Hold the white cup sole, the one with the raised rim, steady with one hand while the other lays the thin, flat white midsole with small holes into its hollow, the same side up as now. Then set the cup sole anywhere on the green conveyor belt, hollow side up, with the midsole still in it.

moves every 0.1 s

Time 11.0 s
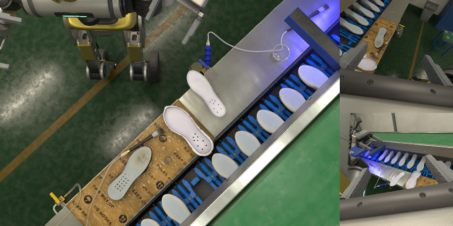C584 R408670317598513482483494402110e339731308 L499690333451550429417499556110e544720411

hold
R500502500 L500502500
R500506500e500506500 L500506500e500506500
R500511500e500511499 L500511500e501512499
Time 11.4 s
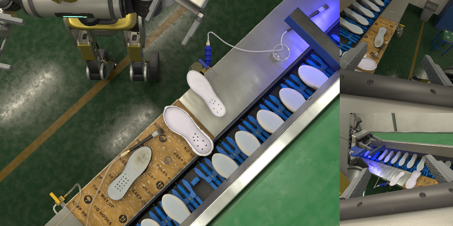C584 R407672317598513482483494402110e339732308 L499692333451550429417499556110e544721412

R500517500e500517499 L500517500e501517499
R500522500e500522500 L500522500e500522500
R500526500e500527502 L500526500e498526502
R500525500e500526502 L500525500e497524502
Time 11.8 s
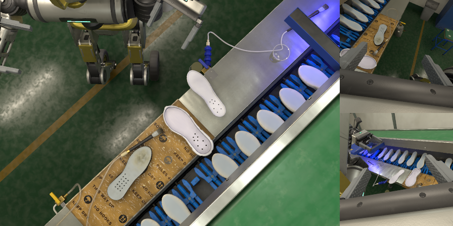C584 R407682317598513482483494402110e339742308 L499702333451550429417499556110e544731412

R500522500e500522501 L500522500e499521501
R500520500e500520500 L500520500e500520500
R500519500e500518500 L500519500e501519500
R500519500e500519500 L500519500e500519500
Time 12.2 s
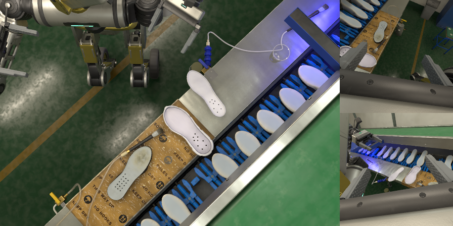C584 R407691317598513482483494402110e339751308 L499711333451550429417499556110e543740412

R500519500e500518500 L500519500e500519500
R500519500e500519500 L500520500e500519500
R500519500e500518499 L500519500e501519500
R500520500e500520500 L500520500e501520500
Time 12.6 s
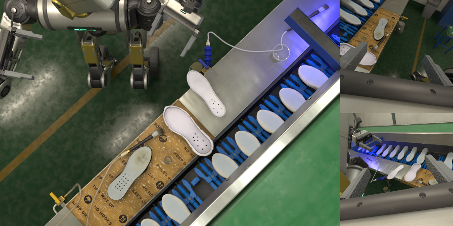C584 R407700317598513482483494402110e339760308 L499719333451550429417499556110e543748412

R500520500e500520500 L500520500e501520499
R500520500e500520500 L500520500e500520500
R500520500e500520500 L500520500e500520500
R500520500e500520500 L500520500e500520500
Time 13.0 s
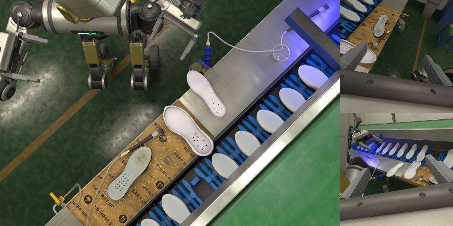C584 R407709317598513482483494402110e339769308 L499728333451550429417499556110e543757412

R500519500e500519500 L500519500e500519500
R500516500e500516499 L500516500e501516499
R500511500e500510497 L500511500e503512497
R500505500 L500505500
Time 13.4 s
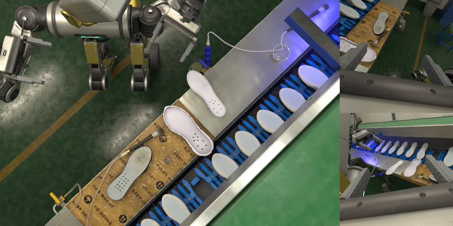C584 R408715317598513482483494402110e339775308 L499735333451550429417499556110e544764412

hold
hold
hold
hold
R500501500
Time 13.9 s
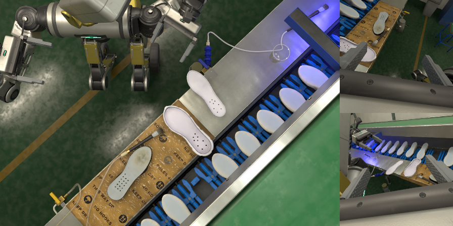C584 R407715317598513482483494402110e339775308 L499734333451550429417499556110e544765411

Re486499508
Re470497517
Re464494523
Re465492525
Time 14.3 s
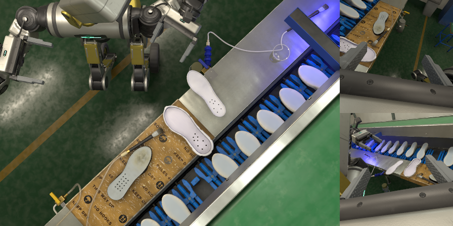C584 R408715317597513482483494402110e329774314 L499734333451550429417499556110e544765411

Re468490526
Re470488527
Re472486528
Re475485528
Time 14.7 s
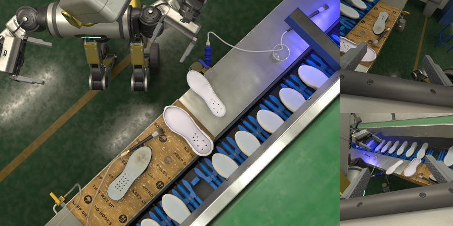C584 R408715317597513482483494402110e316769326 L499734333451550429417499556110e544765411

Re478483528
Re481483527
Re484483526
Re486483525
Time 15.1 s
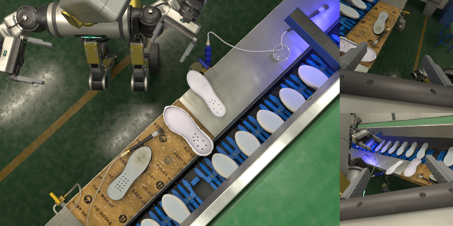C584 R407715317598513482483494402110e307761338 L499734333451550429417499556110e544765411

Re488483524
Re491484520
Re494485517
Re495487516 Le500500500
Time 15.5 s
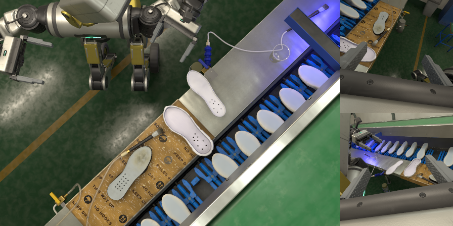C584 R408715317598513483483494402110e303755346 L499734333451550429417499556110e544765411

Re494485520
Re496487517
Re498490511
Re499492509
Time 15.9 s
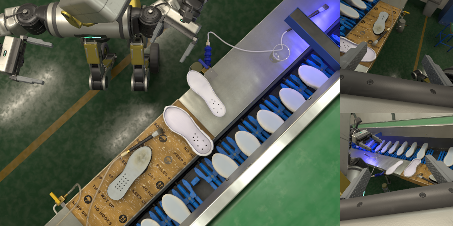C584 R407715317598513482483494402110e301750353 L499734333451550429417499556110e544765411

Re499492509
Re499493508
Re499493508
Re500493507
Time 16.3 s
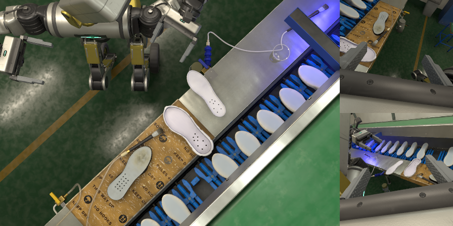C584 R407715317598513482483494402110e301746356 L499734333451550429417499556110e544765411

hold
Re501493506
hold
Re500494507
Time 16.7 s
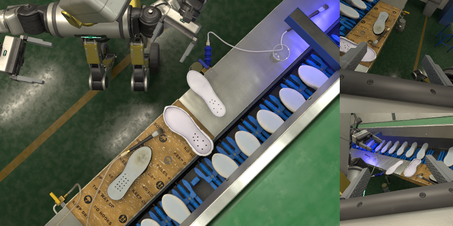C584 R407715317598513482483494402110e301744359 L499734333451550429417499556110e544765411

R501502498 L502502499
R504509495500499500500 L507508497501497500500
R509518490500498500500 L514515495503493500500
R513527485499497500500e502497490 L523523492504490499500e492513507
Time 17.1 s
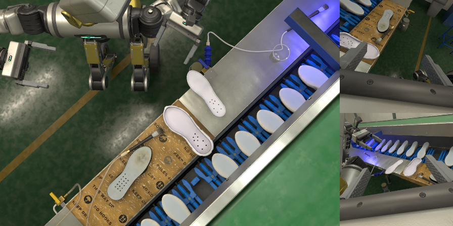C584 R410720314598513484485494401110e301743358 L503739331456552427414497550110e542766414

R516534481499497500500 L530530490505487499500e493519502
R519538478499497501500 L535534488506485499500e495523497
R520541477500496501500 L537537488507484498500e495524496
R521543476500496500500 L539538488507483497500e492518500
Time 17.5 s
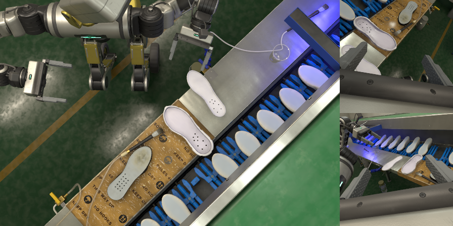C584 R419737304599513490491493401110e303742349 L519755326473560424405495530110e540776413

R522543476499497500500 L539537487507483497500e493516501
R524542478499498501500 L537537487506483497500e492511502
R526541479 L534536486506483498500e493503507
R527540480500500501500 L531534485505482498500e495496508
